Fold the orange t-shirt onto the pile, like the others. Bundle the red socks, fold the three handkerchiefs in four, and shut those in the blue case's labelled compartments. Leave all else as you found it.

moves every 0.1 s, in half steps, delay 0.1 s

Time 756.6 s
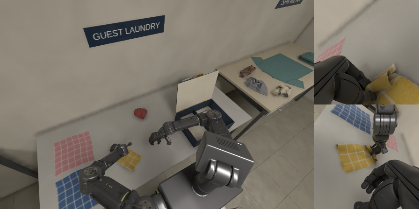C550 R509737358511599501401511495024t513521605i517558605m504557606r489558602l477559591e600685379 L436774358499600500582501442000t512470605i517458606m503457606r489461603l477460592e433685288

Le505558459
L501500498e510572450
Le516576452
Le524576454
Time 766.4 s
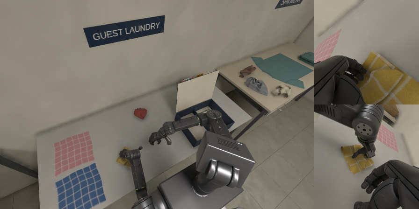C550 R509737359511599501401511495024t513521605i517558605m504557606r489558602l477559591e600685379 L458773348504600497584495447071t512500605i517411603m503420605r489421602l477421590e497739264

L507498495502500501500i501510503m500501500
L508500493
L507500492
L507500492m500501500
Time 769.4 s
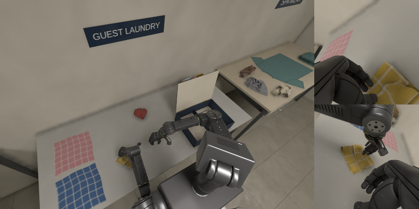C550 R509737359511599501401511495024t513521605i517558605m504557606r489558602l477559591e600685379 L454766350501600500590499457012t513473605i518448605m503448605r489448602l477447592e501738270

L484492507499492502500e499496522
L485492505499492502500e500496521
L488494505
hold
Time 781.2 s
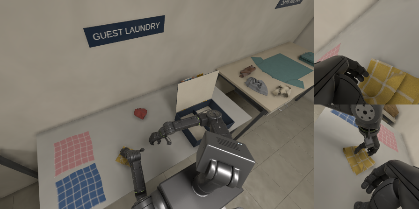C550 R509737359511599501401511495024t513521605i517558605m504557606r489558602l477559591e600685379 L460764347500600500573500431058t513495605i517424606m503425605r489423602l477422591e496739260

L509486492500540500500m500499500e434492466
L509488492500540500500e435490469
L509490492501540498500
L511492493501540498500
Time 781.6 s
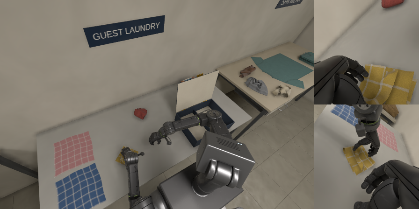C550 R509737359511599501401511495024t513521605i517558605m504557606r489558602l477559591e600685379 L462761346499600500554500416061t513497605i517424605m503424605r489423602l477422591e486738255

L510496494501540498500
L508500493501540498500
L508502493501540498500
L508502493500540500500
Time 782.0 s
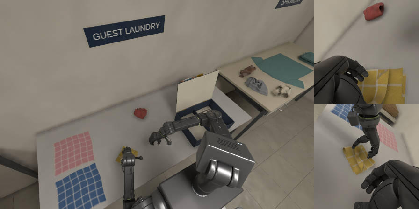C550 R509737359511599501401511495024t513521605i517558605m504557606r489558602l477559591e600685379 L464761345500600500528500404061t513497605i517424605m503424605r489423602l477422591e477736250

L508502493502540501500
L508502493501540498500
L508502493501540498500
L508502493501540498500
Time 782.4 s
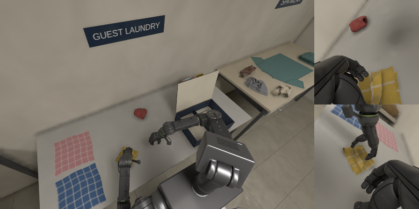C550 R509737358511599501401511495024t513521605i517558605m504557606r489558602l477559591e600685379 L466762344500600500504500400061t513497605i517424605m503424605r489423602l477422591e470733248

L510502494500540500500
L510502494500540500500
L509502496500540500500
L507504495501538498500
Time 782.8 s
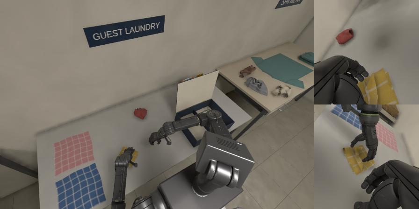C550 R509737358511599501401511495024t513521605i517558605m504557606r489558602l477559591e600685379 L467762343500600500479500402061t513497605i517424605m503424605r489423602l477422591e463730247

L507502495501532498500
L507502495501526498500
hold
hold
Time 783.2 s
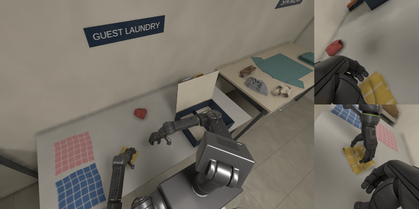C550 R509737358511599501401511495024t513521605i517558605m504557606r489558602l477559591e600685379 L468763343500600501464501407061t513497605i517424605m503424605r489423602l477422591e460728248

hold
hold
L503516499
L504532500
L506544501
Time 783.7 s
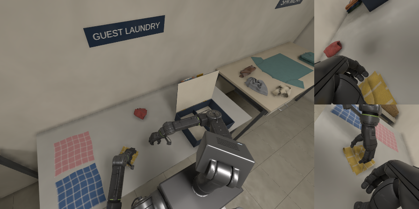C550 R509737358511599501401511495024t513521605i517558605m504557606r489558602l477559591e600685379 L468765343501600501463501407061t513497605i517424605m503424605r489423602l477422591e460728248

L506544501
L504534500499500502500
L501524498
L501518498
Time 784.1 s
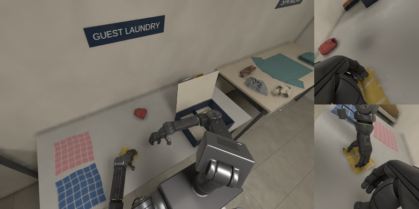C550 R509737359511599501401511495024t513521605i517558605m504557606r489558602l477559591e600685379 L469772343501600500463501407061t513497605i517424605m503424605r489423602l477422591e461729248

L501516498
hold
hold
hold
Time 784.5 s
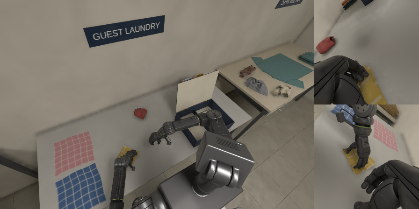C550 R509737358511599501401511495024t513521605i517558605m504557606r489558602l477559591e600685379 L469774343500600500463500407061t513498605i517424605m503424605r489423602l477422591e462729248

hold
Lt500496500i500507501m500505500r500506500l500508501
hold
Lm500505500r500506500l500507501
Lt500496500i500504500m500505500r500506500l500506500
Li500504500m500505500r500505500l500505500
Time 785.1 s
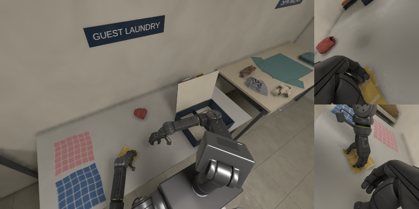C550 R509737358511599501401511495024t513521605i517558605m504557606r489558602l477559591e600685379 L469774343500600500463500407052t513494605i517430606m503429605r489429602l477431592e462729248

Lt500496500i500504500m500505500r500505500l500505500
Lt500496500i500505500m500505500r500505500l500505500
Lt500496500i500505500m500505500r500505500l500505500
Lt500496500i500506500m500505500r500505500l500505500
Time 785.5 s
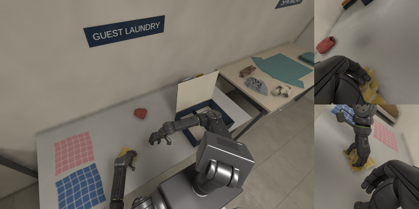C550 R509737358511599501401511495024t513521605i517558605m504557606r489558602l477559591e600685379 L469774343500600500463500407041t513490605i517436606m504435605r489436602l477438592e462729248

Lt500495500i500506500m500505500r500505500l500505500
Lt500495500i500507500m500505500r500505500l500505500
Lt500495500i500507500m500505500r500504500l500505500
Lt500495500i500507500m500505500r500504500l500505500
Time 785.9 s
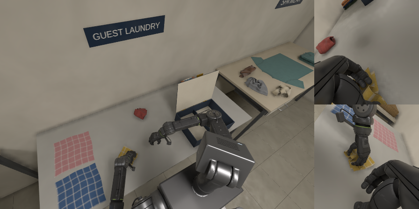C550 R509737358511599501401511495024t513521605i517558605m504557606r489558602l477559591e600685379 L469774343500600500463500407030t513485605i517444606m504441605r489442602l476444592e462729248

Lt500494500i500507500m500505500r500504500l500505500
Lt500494500i500507500m500505500r500504500l500505500
Lt500494500i500507500m500505500r500504500l500505500
Lt500493500i500508500m500506500r500504500l501505500
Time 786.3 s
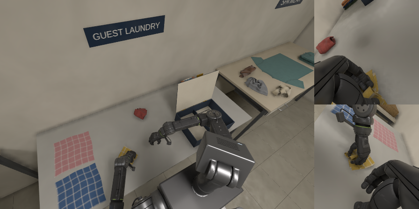C550 R509737358511599501401511495024t513521605i517558605m504557606r489558602l477559591e600685379 L469774343500600500463500407019t513480605i517450606m504446606r489446602l476449592e462729248

Lt500493500i500508499m500506500r500504500l501506500
Lt500493500i500508498m500506500r500504500l500506500
Lt500492500i500507498m500506500r500505500l500505500
Lt500491499m500506500r500505500l500505500
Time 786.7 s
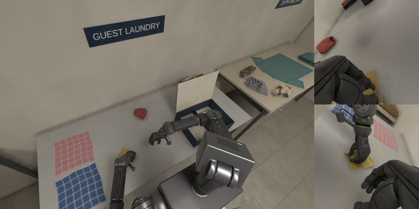C550 R509737358511599501401511495024t513521605i517558605m504557606r489558602l477559591e600685379 L469774343500600500463500407007t513475605i517457606m504453606r489451602l477456592e462729248

Lt500491499m500506500r500505500
Lt500493499m500506499r500505500
Lt500492498m500502499r500508500
Lt501486496i499507498m500503498
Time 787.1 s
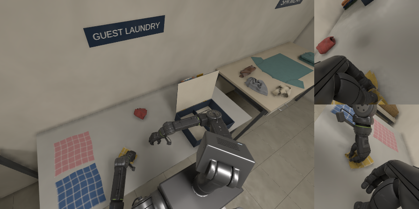C550 R509737358511599501401511495024t513521605i517558605m504557606r489558602l477559591e600685379 L469774343500600500463500407001t513472606i518458605m503458607r489457602l477460592e462729248

Lt501483494i499509496m500504497
hold
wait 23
L500492500
L498482499
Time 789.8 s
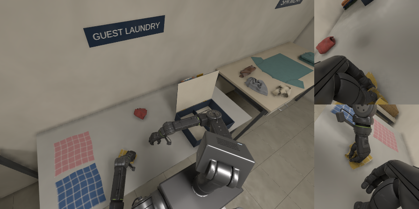C550 R509737358511599501401511495024t513521605i517558605m504557606r489558602l477559591e600685379 L469774343500600500463500407000t513471605i518457606m503458606r489461602l477460592e462729248

L497472501
L495464501
L494458503
L489452503
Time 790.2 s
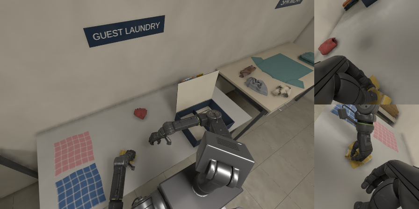C550 R509737358511599501401511495024t513521605i517558605m504557606r489558602l477559591e600685379 L468769343500600500463500407000t513470605i518457606m503458605r489462602l477460592e460728249

L486444504
L483438506
L479430509e459474518
L476426509e441458519
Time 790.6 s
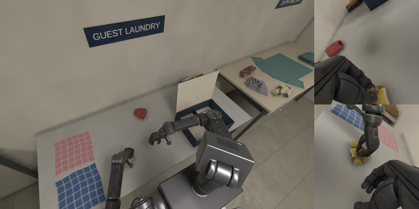C550 R509737358511599501401511495024t513521605i517558605m504557606r489558602l477559591e600685379 L465759345500600500463500407000t513470605i518457606m503458605r489462602l477460592e456726251

L473422510e427442518
L472422509e427434518
L472420509e430430517
L474420508e436428518
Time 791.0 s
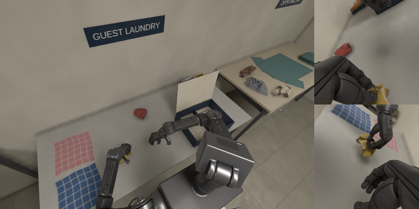C550 R509737359511599501401511495024t513521605i517558605m504557606r489558602l477559591e600685379 L461746347500600500463500407000t513470605i518457606m503458605r489462602l477460592e443715253

L476418509e445432519
L477418508e454434520
L477418508e458434517
L480418507500502500500e460430516
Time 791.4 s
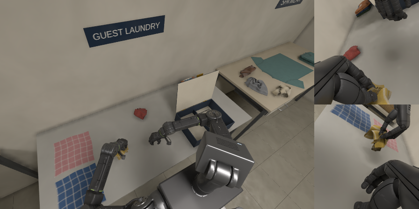C550 R509737358511599501401511495024t513521605i517558605m504557606r489558602l477559591e600685379 L456732348500600500463500407000t513470605i518457606m503458605r489462602l477460592e434703256

L480418507e463428516
L480418507e466428515
L480422507e473436514
L483426506e479444516
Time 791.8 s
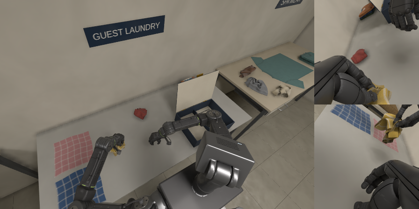C550 R509737358511599501401511495024t513521605i517558605m504557606r489558602l477559591e600685379 L452718350500600500462500408000t513470605i518457606m503458605r489462602l477460592e428690259

L483432506e485450514
L486444504e488460509
L492462502e492470507
Le496484507
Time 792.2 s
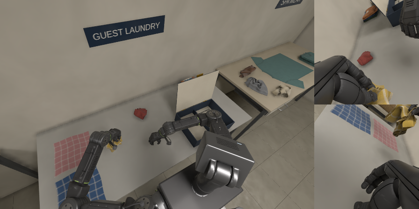C550 R509737358511599501401511495024t513521605i517558605m504557606r489558602l477559591e600685379 L449708351500600500462500408000t513470605i518457606m503458605r489462602l477460592e426684260

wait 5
L503500499
hold
hold
hold
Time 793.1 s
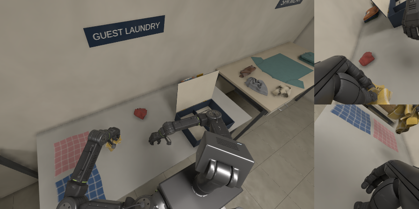C550 R509737358511599501401511495024t513521605i517558605m504557606r489558602l477559591e600685379 L449706351500600500462500408000t513470605i518457606m503458605r489462602l477460592e425682260

hold
hold
hold
hold
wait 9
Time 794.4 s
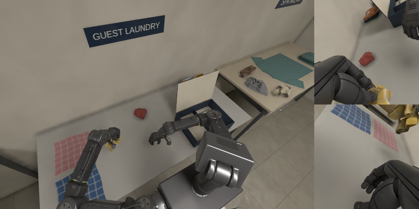C550 R509737358511599501401511495024t513521605i517558605m504557606r489558602l477559591e600685379 L449706351500600500462500408000t513470605i518457606m503458605r489462602l477460592e425682260

hold
hold
hold
hold
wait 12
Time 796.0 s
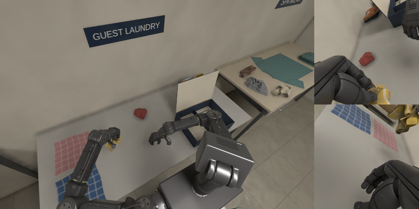C550 R509737358511599501401511495024t513521605i517558605m504557606r489558602l477559591e600685379 L449706351500600500462500408000t513470605i518457606m503458605r489462602l477460592e425682260

hold
hold
hold
hold
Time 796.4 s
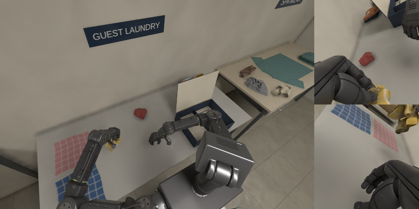C550 R509737358511599501401511495024t513521605i517558605m504557606r489558602l477559591e600685379 L449706351500600500462500408000t513470605i518457606m503458605r489462602l477460592e425682260

hold
hold
hold
hold
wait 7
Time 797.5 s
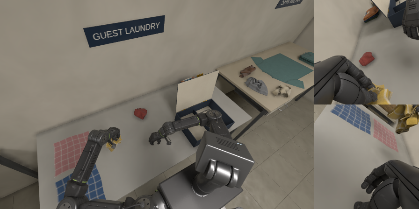C550 R509737358511599501401511495024t513521605i517558605m504557606r489558602l477559591e600685379 L449706351500600500462500408000t513470605i518457606m503458605r489462602l477460592e425682260

hold
hold
hold
hold
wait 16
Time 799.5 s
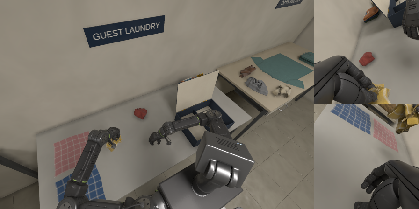C550 R509737358511599501401511495024t513521605i517558605m504557606r489558602l477559591e600685379 L449706351500600500462500408000t513470605i518457606m503458605r489462602l477460592e425682260

hold
hold
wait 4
L503512499
L503530499
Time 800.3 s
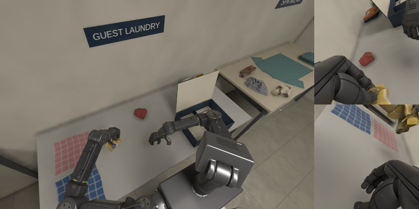C550 R509737358511599501401511495024t513521605i517558605m504557606r489558602l477559591e600685379 L449706351500600500462500408000t513470605i518457606m503458605r489462602l477460592e425682260

L503554499
L504570498
L504580498
L504582498
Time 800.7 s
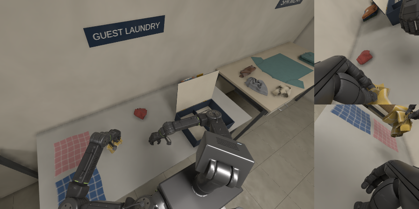C550 R509737358511599501401511495024t513521605i517558605m504557606r489558602l477559591e600685379 L449714352500600500462500408000t513470605i518457606m503458605r489462602l477460592e426684259

L501582498
L501580498
L501568498
L503552499
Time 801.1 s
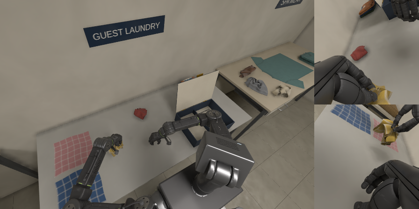C550 R509737358511599501401511495024t513521605i517558605m504557606r489558602l477559591e600685379 L449730352500600500462500408000t513470605i518457606m503458605r489462602l477460592e428690257

L503530499
hold
hold
hold
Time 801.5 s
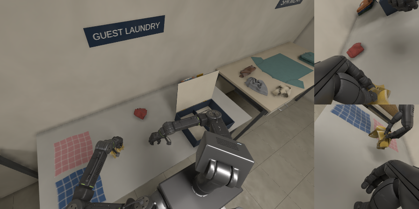C550 R509737358511599501401511495024t513521605i517558605m504557606r489558602l477559591e600685379 L449736352500600500462500408000t513470605i518457606m503458605r489462602l477460592e429692257

L501498498
hold
hold
hold
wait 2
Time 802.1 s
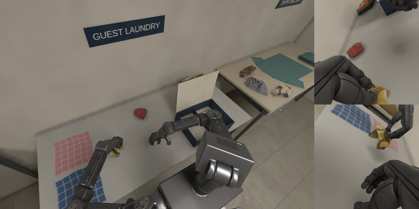C550 R509737358511599501401511495024t513521605i517558605m504557606r489558602l477559591e600685379 L449736351500600500462500408000t513470605i518457606m503458605r489462602l477460592e428692257

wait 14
L506508497
L513520494
L518532492
L521536491
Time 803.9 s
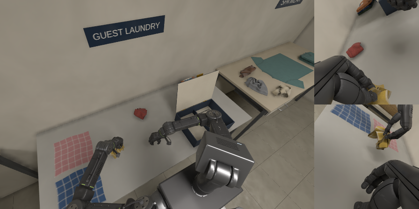C550 R509737358511599501401511495024t513521605i517558605m504557606r489558602l477559591e600685379 L450738351500600500462500407000t513470605i518457606m503458605r489462602l477460592e429693256

L522542490
L524544491
L525546489
L525546489
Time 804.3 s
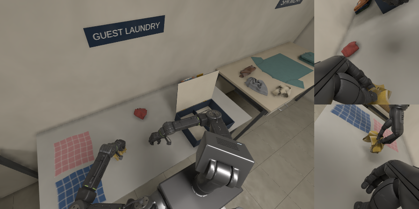C550 R509737358511599501401511495024t513521605i517558605m504557606r489558602l477559591e600685379 L453745350500600500462500408000t513470605i518457606m503458605r489462602l477460592e430696256

L526546487
L528544488
L530544488
L530542488
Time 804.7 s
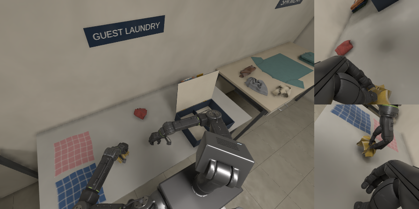C550 R509737358511599501401511495024t513521605i517558605m504557606r489558602l477559591e600685379 L458754348500600500462500408000t513470605i518457606m503458605r489462602l477460592e432700255

L530540485
L530536485
L527532486
L522526490
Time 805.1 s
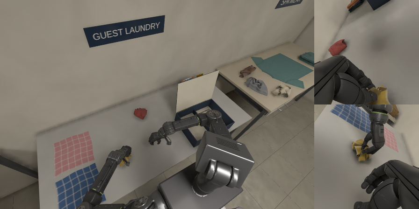C550 R509737358511599501401511495024t513521605i517558605m504557606r489558602l477559591e600685379 L462760346500600500462500408000t513470605i518457606m503458605r489462602l477460592e434702254

L516516493
hold
hold
hold
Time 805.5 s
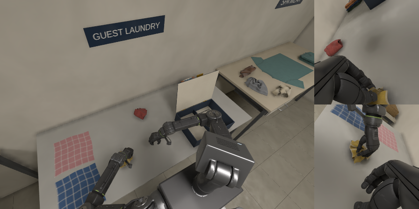C550 R509737358511599501401511495024t513521605i517558605m504557606r489558602l477559591e600685379 L465764344500600500462500408000t513470605i518457606m503458605r489462602l477460592e435704253

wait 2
Lt500487496i499507497m501501499r500498500l499498500
Lt500501499i501493501m500489501r499488502l496489502
Lt499518500i500479501m500478501r499471502l498473502
Lt500526499i500471500m500471500r499470501l500470500
Lt500525499i499477499r501476498l502477498
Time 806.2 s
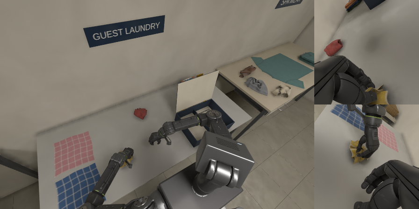C550 R509737358511599501401511495024t513521605i517558605m504557606r489558602l477559591e600685379 L465764344500600500462500408010t513472605i518451606m503449606r488451604l473449594e435704253

Lt500514499i500485499m501487499r502488498l502488498
Lt500505499i500494499r502494498l502493498
Lt500501500
hold
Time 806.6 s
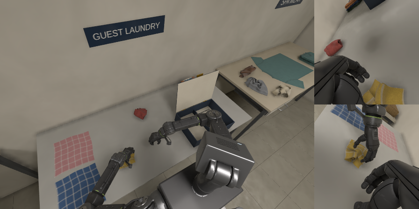C550 R509737358511599501401511495024t513521605i517558605m504557606r489558602l477559591e600685379 L465764344500600500462500408057t513496604i518427606m504427606r489427603l475426592e435704253

hold
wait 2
L501496498
L501488498
L501478498
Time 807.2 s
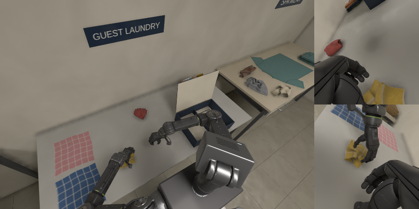C550 R509737358511599501401511495024t513521605i517558605m504557606r489558602l477559591e600685379 L465763344500600500462500408057t513496604i518426605m504426606r490426602l477424591e435704253

L503468499
L503464499
L502460501
L501466498
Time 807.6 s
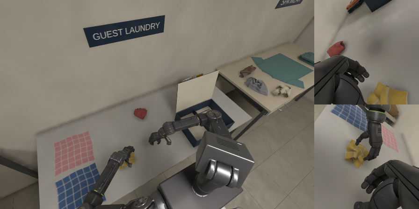C550 R509737358511599501401511495024t513521605i517558605m504557606r489558602l477559591e600685379 L465758344500600500462500408057t513496604i518426605m504426606r490426602l477424591e434702253

L501478498
hold
hold
hold
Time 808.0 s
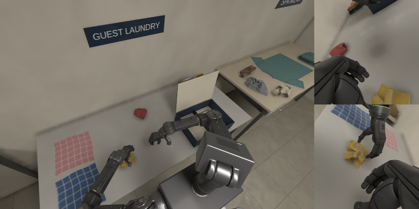C550 R509737358511599501401511495024t513521605i517558605m504557606r489558602l477559591e600685379 L465755344500600500462500408057t513496604i518426605m504426606r490426602l477424591e433701253

L507504492498486499500
L512510484497472501500
L516514477496464500500
L514512476497462501500
L514514476496462500500
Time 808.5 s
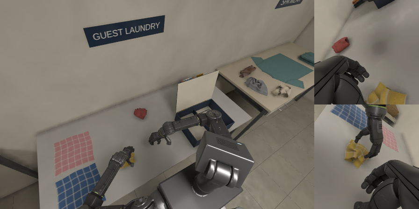C550 R509737358511599501401511495024t513521605i517558605m504557606r489558602l477559591e600685379 L466756342500600499474499403057t513496604i518426605m504426606r490426602l477424591e434703251

L514514476497462501500
L516514477497462501500e516520488
L516512477497462501500
L516512477496462500500
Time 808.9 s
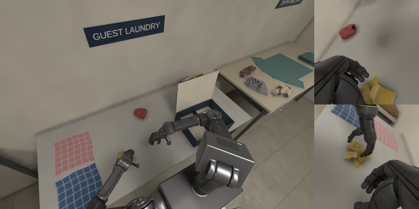C550 R509737358511599501401511495024t513521605i517558605m504557606r489558602l477559591e600685379 L469759338501600497500497400057t513496604i518426605m504426606r490426602l477424591e437707247

L517514475496462500500
L514514476496462500500
L514516476495462501500
L515518479496466502500
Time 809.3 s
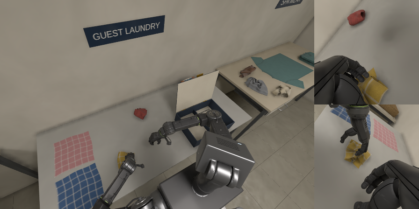C550 R509737358511599501401511495024t513521605i517558605m504557606r489558602l477559591e600685379 L471762334502600495521494402057t513496604i518426605m504426606r490426602l477424591e440711246

L513520482497472501500
L507526488
L503530495498492499500
L502534497
